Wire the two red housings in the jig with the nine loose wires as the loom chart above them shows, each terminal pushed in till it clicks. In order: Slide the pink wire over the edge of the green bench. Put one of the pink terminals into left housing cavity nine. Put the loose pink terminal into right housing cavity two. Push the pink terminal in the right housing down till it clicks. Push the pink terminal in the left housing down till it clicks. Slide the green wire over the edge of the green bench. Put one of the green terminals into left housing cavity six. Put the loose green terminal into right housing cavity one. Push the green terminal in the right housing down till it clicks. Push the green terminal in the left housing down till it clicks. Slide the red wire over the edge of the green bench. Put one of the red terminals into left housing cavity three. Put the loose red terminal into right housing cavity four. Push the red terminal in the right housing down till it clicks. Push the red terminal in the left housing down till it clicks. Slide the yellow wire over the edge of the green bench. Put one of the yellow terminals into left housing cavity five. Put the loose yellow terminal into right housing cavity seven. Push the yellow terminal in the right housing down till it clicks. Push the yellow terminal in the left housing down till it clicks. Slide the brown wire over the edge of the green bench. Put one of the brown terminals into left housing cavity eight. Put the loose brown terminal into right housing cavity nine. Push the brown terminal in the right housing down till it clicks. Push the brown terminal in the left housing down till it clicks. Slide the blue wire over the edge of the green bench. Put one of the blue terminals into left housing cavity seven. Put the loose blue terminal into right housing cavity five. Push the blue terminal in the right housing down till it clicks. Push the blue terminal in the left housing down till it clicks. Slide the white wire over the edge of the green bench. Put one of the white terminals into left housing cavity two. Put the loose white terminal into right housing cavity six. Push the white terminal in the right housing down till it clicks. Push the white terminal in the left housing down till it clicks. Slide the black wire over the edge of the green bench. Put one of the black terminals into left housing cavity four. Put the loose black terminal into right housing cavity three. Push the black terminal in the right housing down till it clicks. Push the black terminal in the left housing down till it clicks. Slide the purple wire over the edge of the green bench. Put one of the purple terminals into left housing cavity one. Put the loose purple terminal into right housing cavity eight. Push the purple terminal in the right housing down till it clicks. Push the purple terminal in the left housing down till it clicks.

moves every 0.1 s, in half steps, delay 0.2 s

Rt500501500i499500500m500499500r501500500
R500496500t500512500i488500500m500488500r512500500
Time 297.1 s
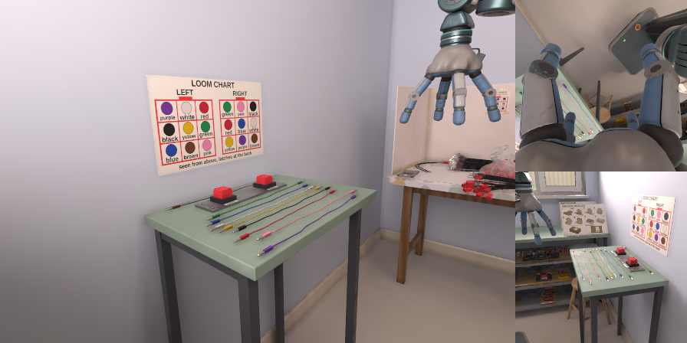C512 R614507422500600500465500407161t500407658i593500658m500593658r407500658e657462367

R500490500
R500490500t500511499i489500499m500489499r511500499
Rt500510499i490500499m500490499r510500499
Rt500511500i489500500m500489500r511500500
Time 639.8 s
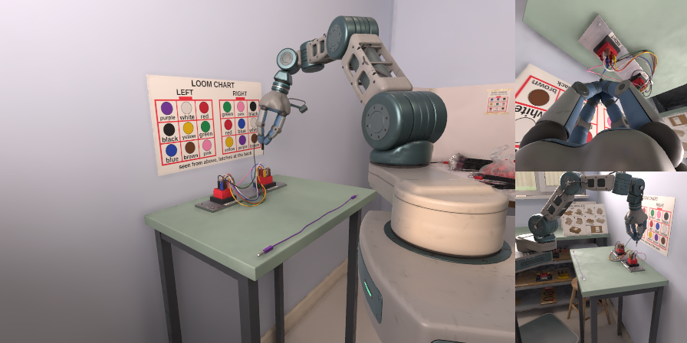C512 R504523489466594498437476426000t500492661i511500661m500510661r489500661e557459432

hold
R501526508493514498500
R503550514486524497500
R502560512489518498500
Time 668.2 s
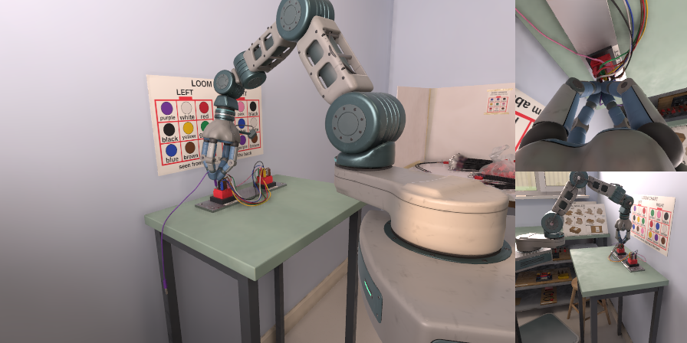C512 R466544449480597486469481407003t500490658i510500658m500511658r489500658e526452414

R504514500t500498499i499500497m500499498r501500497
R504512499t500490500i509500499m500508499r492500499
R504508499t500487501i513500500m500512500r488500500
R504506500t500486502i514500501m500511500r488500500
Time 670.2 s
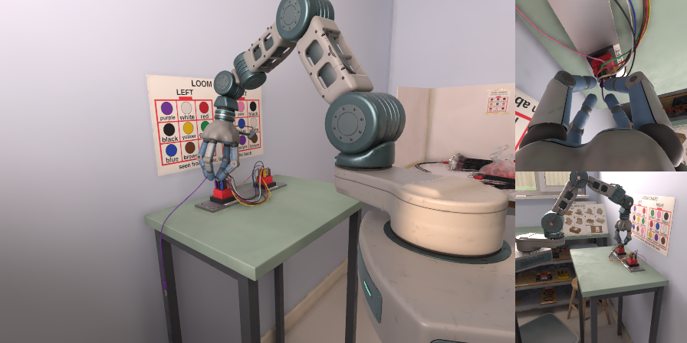C512 R466544449479597487469481407028t500476657i520500655m500523657r476500657e526452414

Ri530500508
Ri530500508
Ri531500508
R511498500
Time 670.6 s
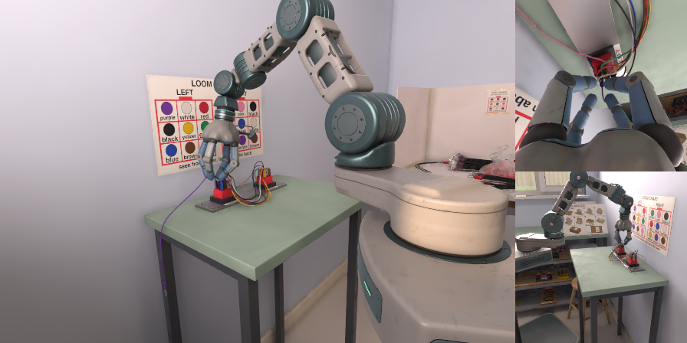C512 R466544449479597487469481407028t500476657i521500656m500523657r476500657e526452413

R513482500i532500508
R512460498499502498500
R514436493499506498500
R500436477501520504500i514500501
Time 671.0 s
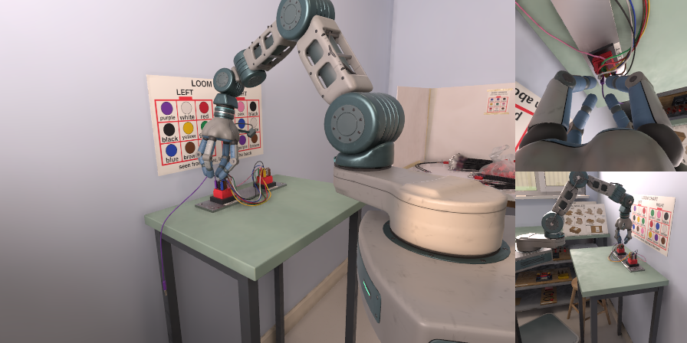C512 R467540449480597487468481407028t500476657i537500663m500523657r476500657e528451412

R486458452501544508500i484500496
R479478431502560512500i475500494
R479490427502566512500i476500494
R477498427502566512500
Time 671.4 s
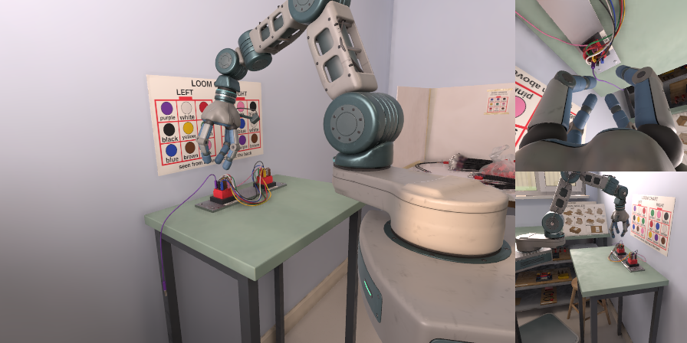C512 R465530440471596495444479420028t500476657i537500662m500523657r476500657e534444400

R474502429504566511500
R472506429504566511500
R468510431503568509500
R463516435505568507500
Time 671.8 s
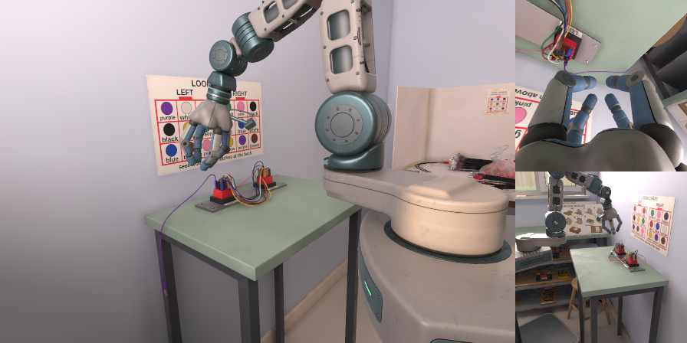C512 R459530425465593514414474455028t500476657i524500658m500523657r476500657e538441382

R457522437506568504500
R456528439506568504500
R454530445506568504500
R453534449505568502500
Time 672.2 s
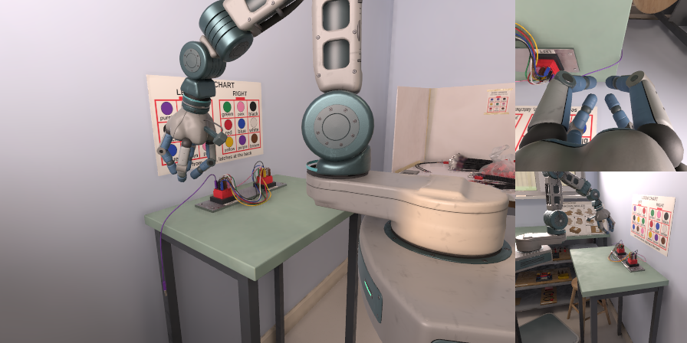C512 R451535412473590533405470502028t500476657i524500658m500523657r476500657e527441370

R452540450505568502500
R451550454505568502500
R452562458507568502500
R457576469507564502500
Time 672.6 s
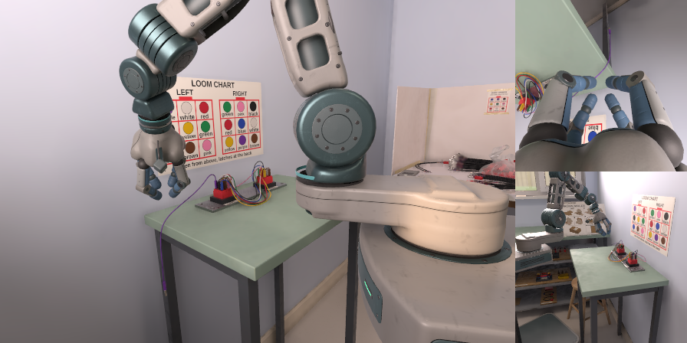C512 R441543402491588546418468547028t500476657i524500658m500523657r476500657e502445360

R463586480505558502500
R471594491504550500500
R477596502504542499500
R479598508504536499500
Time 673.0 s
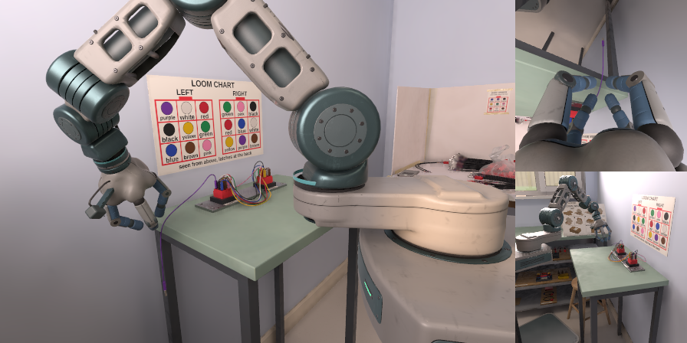C512 R433561397513586549446465576028t500476657i524500658m500523657r476500657e477462354

R480598510504534500500
R484586508503530501500
R488564507503522501500
R493538505501514502500
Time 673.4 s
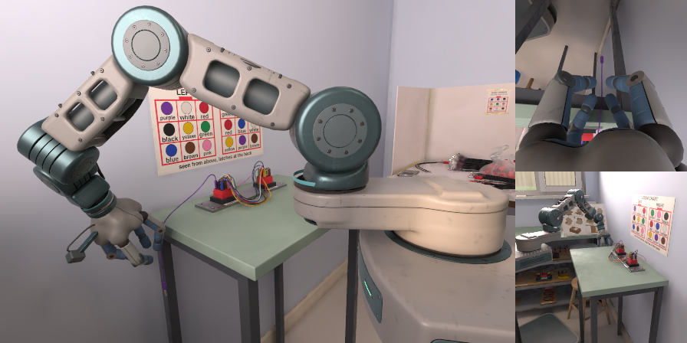C512 R429581399527585546467463587028t500476657i524500658m500523657r476500657e463483354

R496516501
hold
hold
hold
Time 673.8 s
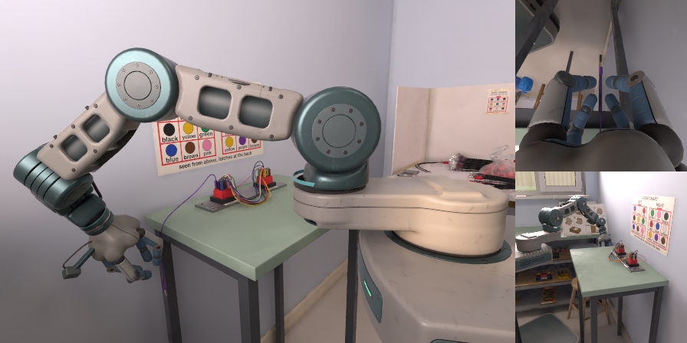C512 R428586399529585544473463589028t500476657i524500658m500523657r476500657e461490355

hold
R501518504502500499500
R503538508504500499500
R505556513503500497500
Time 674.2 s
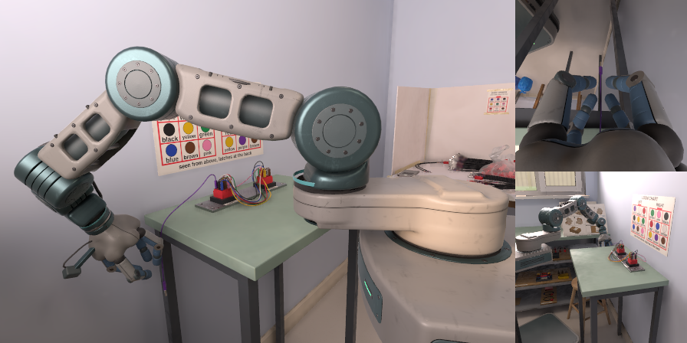C512 R429588400529585545473462589028t500476657i524500658m500523657r476500657e461491355

R507562519504498499500
R515552522
R517532522502500499500t500505500i494500500m500496500r505500500
R515514518
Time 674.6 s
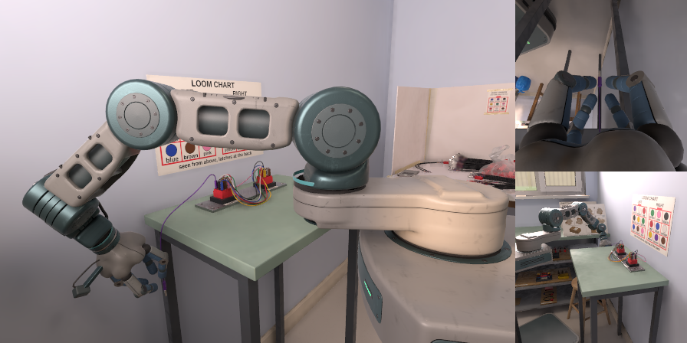C512 R430600403530583547472461588028t500476657i524500658m500523657r476500657e459500357

R511506513t500505500m500496500
R507502508t500505500i494500500m500496500r505500500
R503500503t500505500i494500500m500496500r505500500
Rt500505500i494500500m500496500r505500500
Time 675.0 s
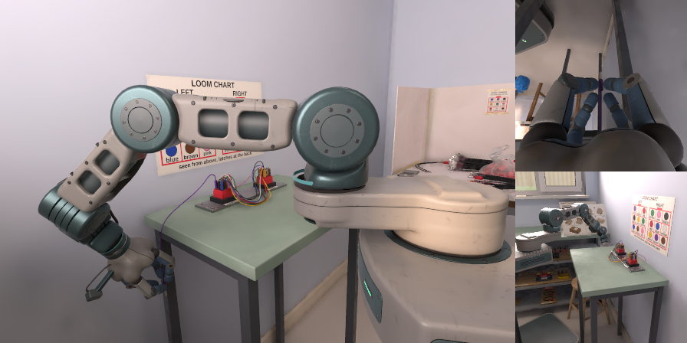C512 R433602406530583547472460587018t500482657i518500658m500519657r481500657e459501359

Rt500505500i494500500m500495500r505500500
Rt500505500i494500500m500495500r505500500
Rt500505500i494500500m500495500r505500500
Rt500506500i493500499m500495500r505500500
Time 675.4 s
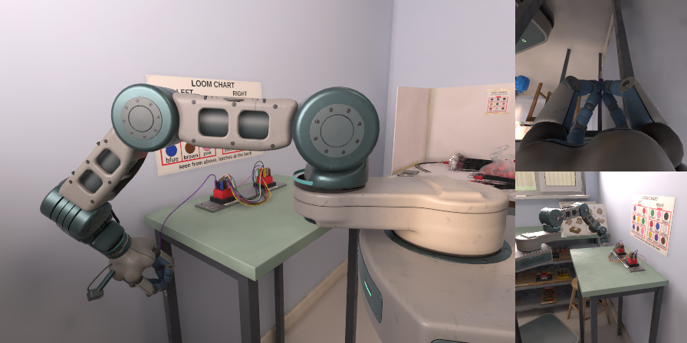C512 R433602406530583547472460587007t500488658i512500658m500514657r487500658e459500359

Rt500507499i492500498m500494499r506500499
Rt500508499i491500498m500493499r507500499
Rt500508498m500492498r508500498
Rm500491498r509500498
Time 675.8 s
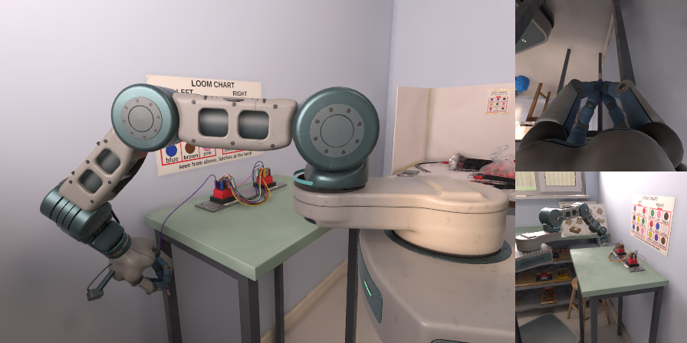C512 R433602406530583547472460587003t500491659i509500660m500513659r488500659e459500359

R499498498m500490497r510500497
R493486494t500506497r509500497
R489470487500498500500t500512493i484500491m500484491r516500491
R487444481500496500500t500514493i482500490m500483490r518500490
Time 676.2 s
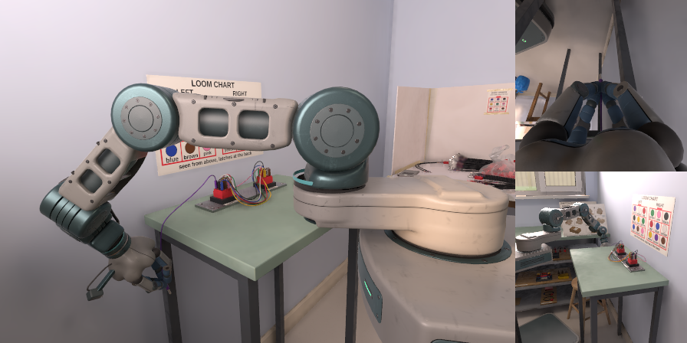C512 R433601406530583547472460588002t500491660i509500661m500512661r488500661e459500358

R491420482498492501500i481500489m500482489r519500489
R497398486498488501500t500512494i484500492m500486493r515500492
R505384492498484501500
R508380493497484499500i485500492
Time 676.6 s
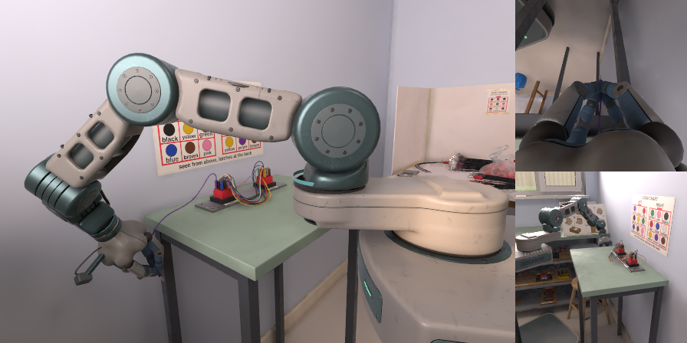C512 R431584402527583548467461586000t500492660i508500660m500511660r489500660e462486356

R511380496497484499500
R517382500497480499500
R529384504497474499500i483500491m500485492e577414508
R552392515497466499500t500514493i481500490m500484491r517500491
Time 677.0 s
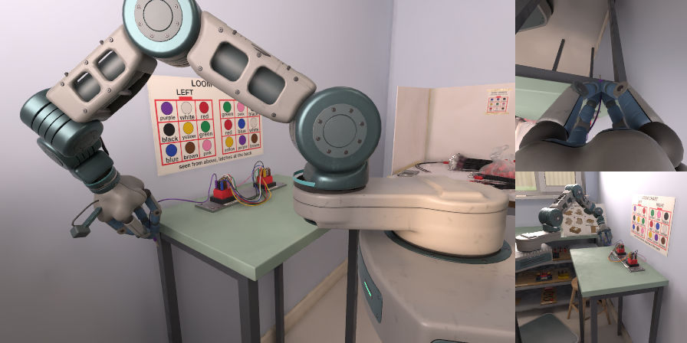C512 R433558401519585550456462581001t500491660i510500661m500511660r489500660e474465354

R575404525497458499500t500515492i480500489m500483490r518500490
R595418533497450497500i479500488m500482490r519500489
R606432538497446497500t500511494i485500492m500486493r515500492
R609442541497444497500
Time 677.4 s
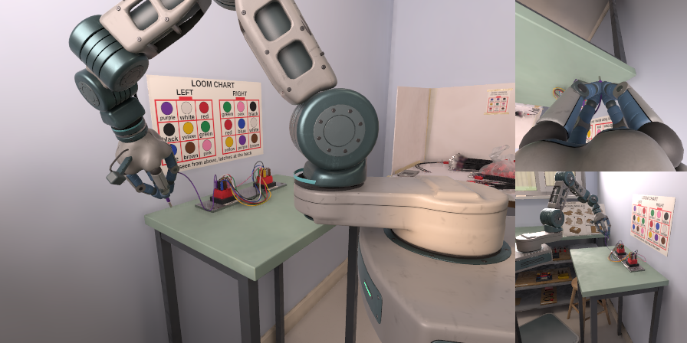C512 R447537406503585552432464564000t500492660i508500661m500511660r489500660e501446358

R609444541495444498500
R608442539495444498500
R607444541497444497500
R606444544497444497500
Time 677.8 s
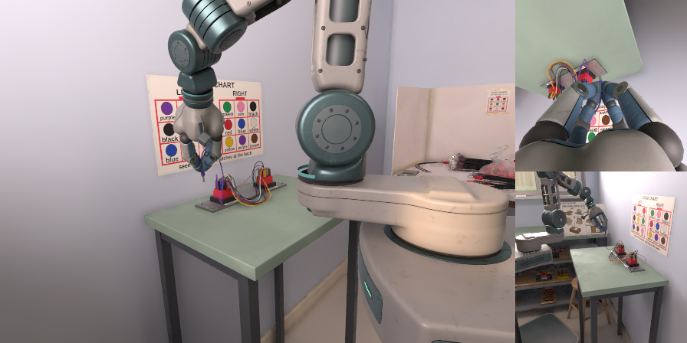C512 R470525414482587546411466531000t500492660i509500661m500511660r489500660e543442364

R603446549494444496500
R601450559494442496500
R596454569494442496500
R587464581496444495500t500512494
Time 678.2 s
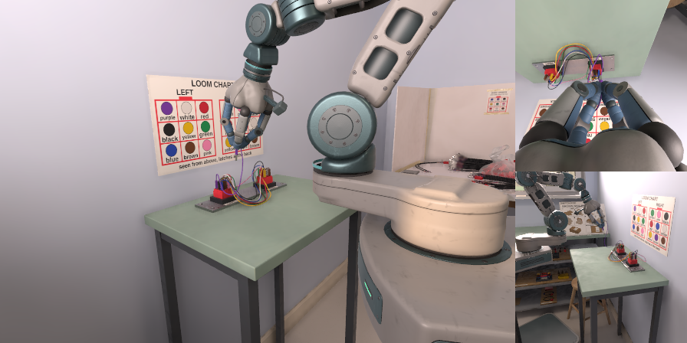C512 R492514424467588533406468492001t500492660i509500661m500511660r489500660e573451362

R577476593495446493500t500513493i482500490m500484491r517500491
R559490608495450493500t500514493i480500489m500483491r518500490
R544504618495454493500t500515492i479500488m500482490r519500489
R527518620496460495500t500513493i482500490m500484491r517500491
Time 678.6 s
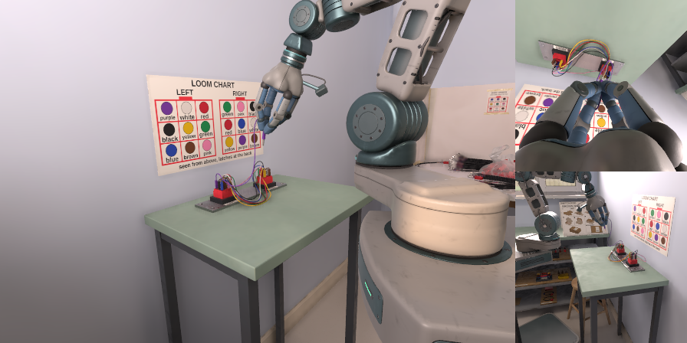C512 R508509443461591516415472456000t500492660i509500661m500511660r489500660e572443374

R515526620498466494500t500511495i484500492m500486493r515500493
R508528619500468494500
R501532613500470494500t500512494
R486538588500476496500t500513493i482500490m500485492r516500491
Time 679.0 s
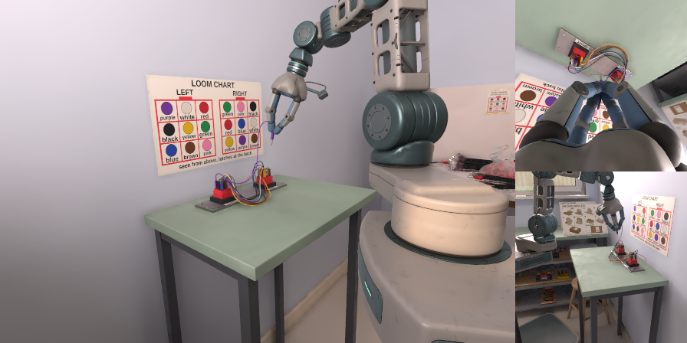C512 R512513468463593503429474434001t500491661i510500661m500511660r489500661e565443405

R470540558501486497500t500514492i480500489m500484491r517500490
R467530527t500515492i479500488m500482490r519500489
R472520510502500499500t500513493i481500490m500484492r517500491
R484510502t500512494i483500491m500487493r515500492
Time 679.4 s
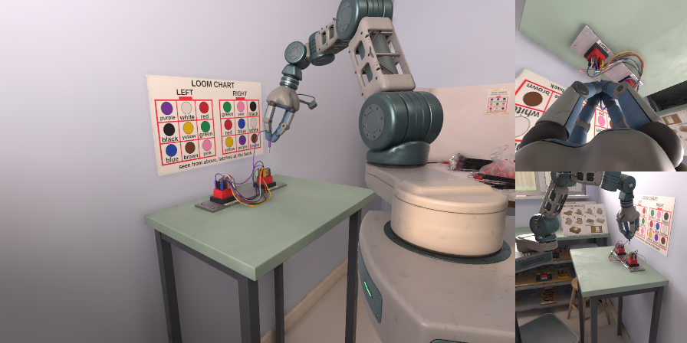C512 R508521482466594498437475426000t500492660i510500661m500511660r489500660e559451423

hold
hold
hold
R500500500
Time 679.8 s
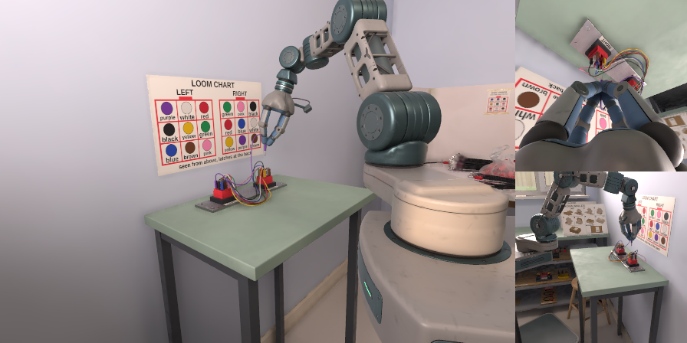C512 R506523482466594498437476426001t500491660i510500661m500511660r489500660e558451423

hold
hold
hold
hold
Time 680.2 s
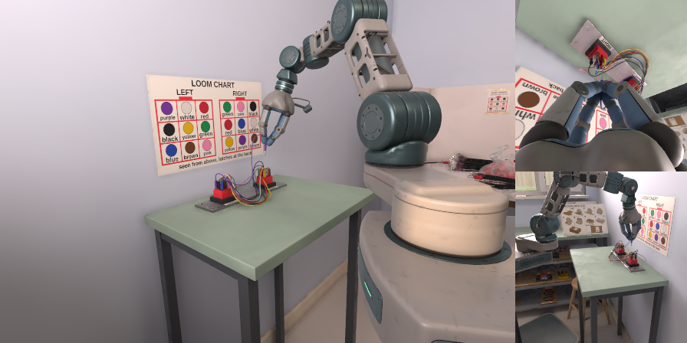C512 R506523482466594498437476426001t500491660i510500661m500511660r489500660e558451423

hold
hold
hold
hold
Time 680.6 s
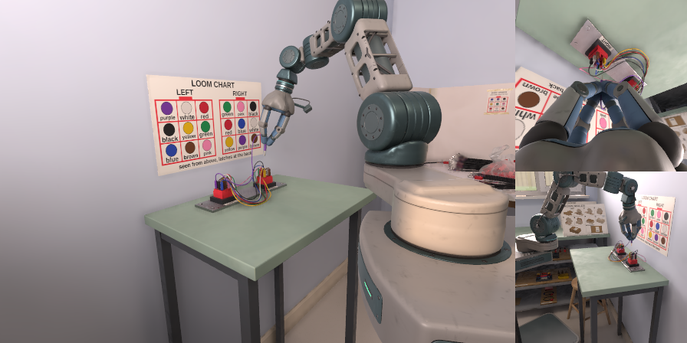C512 R506523482466594499437476426001t500491660i510500661m500511660r489500660e558451423

hold
hold
R506524493510500498500
R514550486520502497500
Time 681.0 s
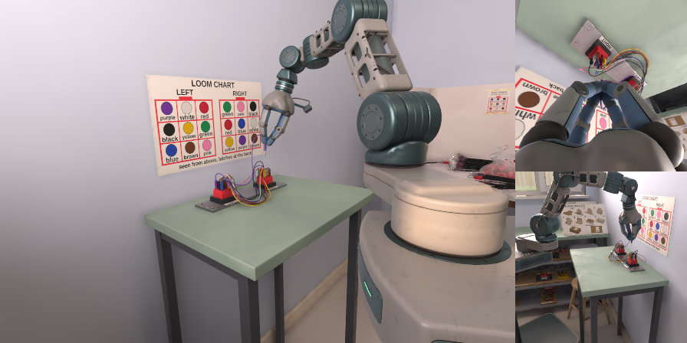C512 R506523482466594499437476426001t500491660i510500661m500511660r489500660e558451423

R514558486518502496500m500486493
R507554495509500497500
R501548502
R499536503i482500491
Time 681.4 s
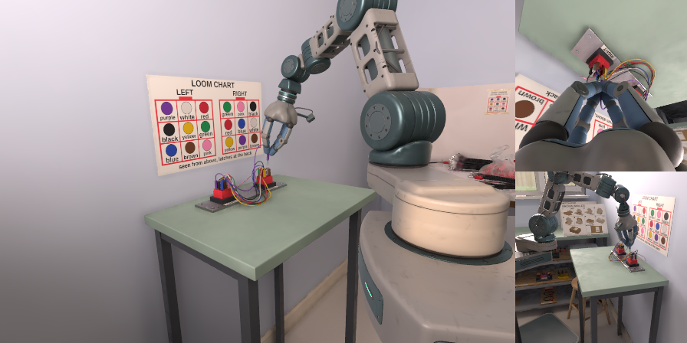C512 R508534481468594508436485424001t500491660i510500661m500511660r489500660e559448416

R498526501t500513493i481500490m500484492r517500491
R496522501t500514493i480500489m500483491r518500491
R498518501t500515492i478500488m500482490r519500490
R498514501t500512494i483500491m500487493r515500492
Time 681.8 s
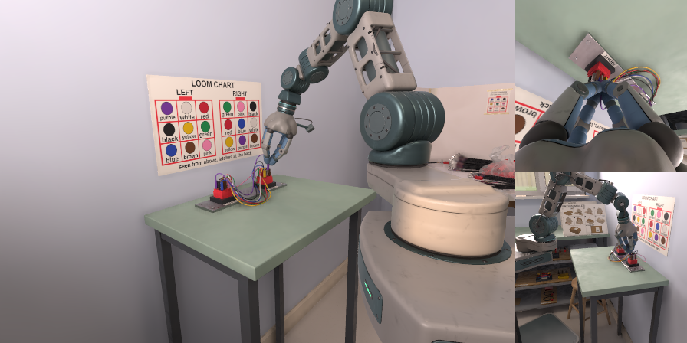C512 R508541481468594509436485424000t500491660i510500661m500511660r489500660e557449418

Rm500486493
Rt500513493i481500490m500485492r516500491
R500500500t500514493i480500489m500484491r517500491
Rt500515492i479500488m500482490r519500490
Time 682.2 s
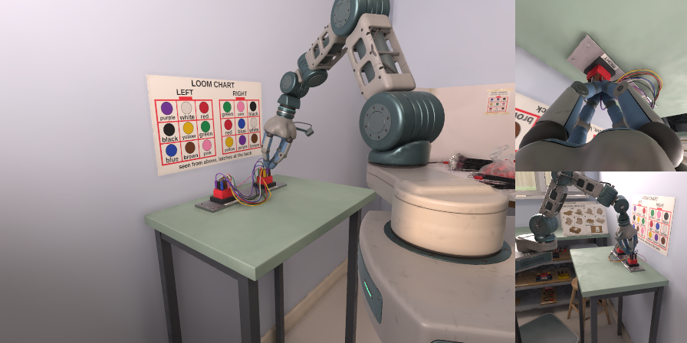C512 R507542481468594509436485424001t500491660i510500662m500511660r489500660e557449418

Ri478500488
R496504501t500512494i483500491m500487493r515500492
R495508504
R495512504
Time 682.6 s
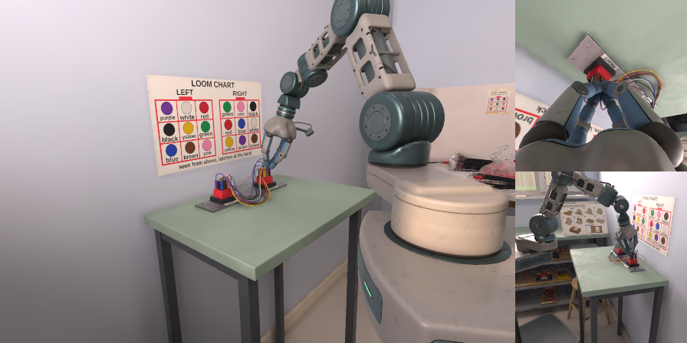C512 R507543481468594509436485424000t500491660i510500661m500511660r489500660e557449419

R497512503r514500492
Rt500505496i490500494m500493495r508500495
Rt500493498i503500496m500504497r496500497
Rt500483499i512500496m500511498r489500497
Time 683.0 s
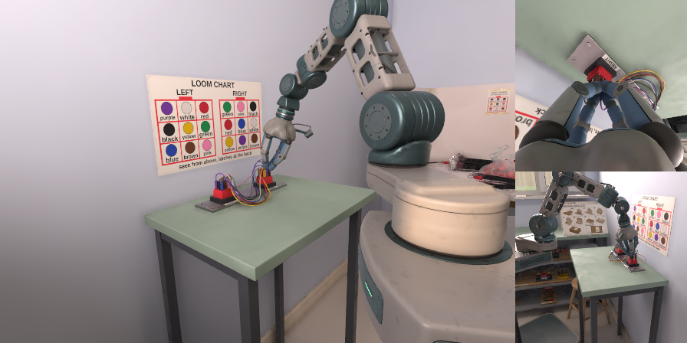C512 R507544482468594509436486424000t500492660i511500661m500511660r489500660e556450420

Rt500484499i512500497m500512499r488500498
Rt500484500
Rt500484502m500510501r492500500
Rt500489502m500504500r494500501
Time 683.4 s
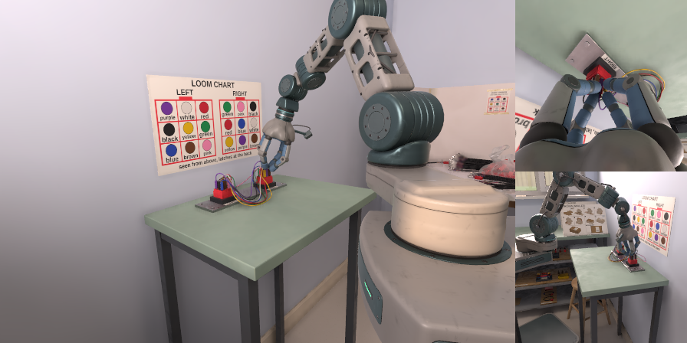C512 R506545481468594509436485424020t500482655i521500658m500521657r480500657e556450420

Rt500500501m500501500r495500501
R499496498t500504501m500499500r500500501
R500494500
hold
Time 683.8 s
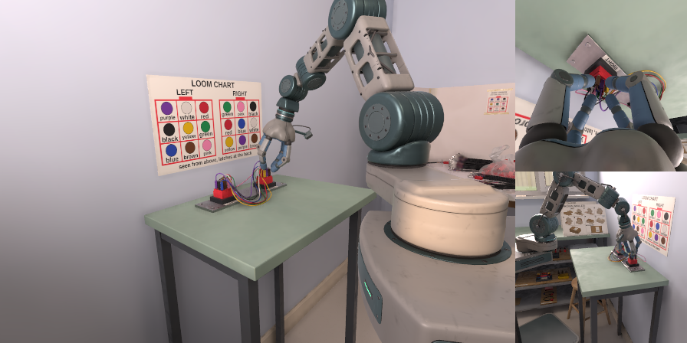C512 R507545482468594509436485424031t500474658i523500658m500524657r475500657e556450420

Rr501500500
hold
R500498500
hold
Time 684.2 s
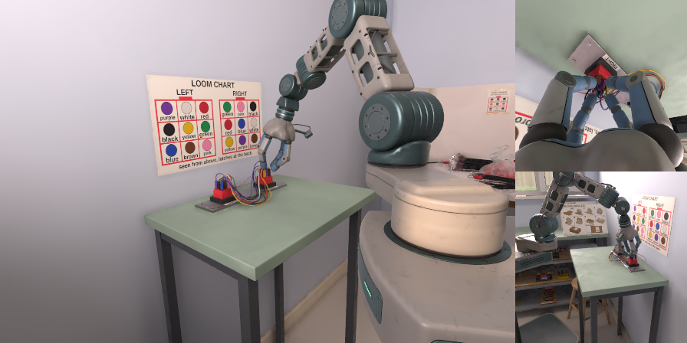C512 R507544482468594509436485424029t500476658i523500658m500524657r476500658e556450420

hold
hold
hold
hold
